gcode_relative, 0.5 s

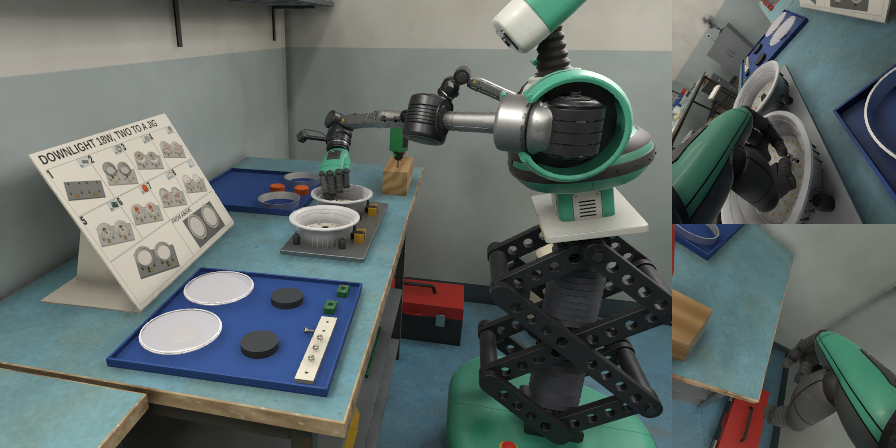R 383 -519 899, 1 -1 -100, 99 -17 1, 35, tips 15 13 125, 15 81 125, 6 43 74, -10 40 66, -22 39 59. L 567 -2 815, -12 14 -98, 3 -99 -14, 0, tips 18 -37 106, 19 -54 109, 7 -44 64, -10 -42 58, -22 -41 52. Base. Camera 263 1178 1229, 22 -91 -36, -97 -24 0

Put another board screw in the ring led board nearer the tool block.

T1 G91 G1 X0.0 Y0.0 Z0.0 A0.0 B0.0 C0.0 S34.9
T2 G91 G1 X3.1 Y-1.1 Z1.6 A-5.6 B-8.0 C-0.7 S0.0
